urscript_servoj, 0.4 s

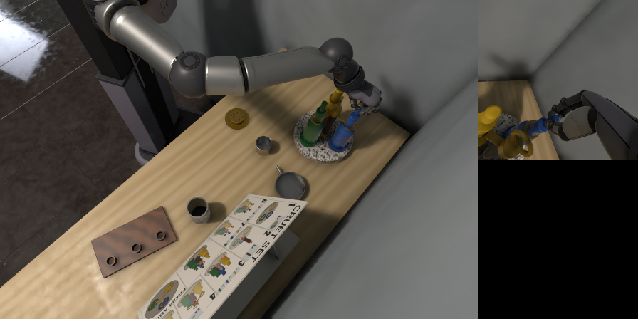R joints 88 32 93 65 65 57 -140, 687 -126 214, 5 4 -100, 100 1 6, 4, tips 14 31 104, 21 46 105, 5 49 105, -8 36 47. Torso joints 832. Base. Camera 540 -645 873, -13 40 -91, 95 32 0
servoj([1.5442, 0.5560, 1.6174, 1.1412, 1.1359, 1.0012, -2.4368])
rq_move(243)
set_thumb([0.014, 0.031, 0.104])
set_index([0.021, 0.046, 0.105])
set_middle([0.005, 0.049, 0.105])
set_ring([-0.008, 0.036, 0.047])
set_torso([0.832])
set_base([0.000, 0.000, 0.0000])

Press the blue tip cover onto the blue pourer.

servoj([1.5254, 0.5432, 1.6085, 1.1153, 1.1352, 0.9807, -2.4424])
rq_move(255)
set_thumb([0.018, 0.053, 0.094])
set_index([0.018, 0.034, 0.100])
set_middle([0.005, 0.038, 0.099])
set_base([0.000, 0.000, 0.0001])
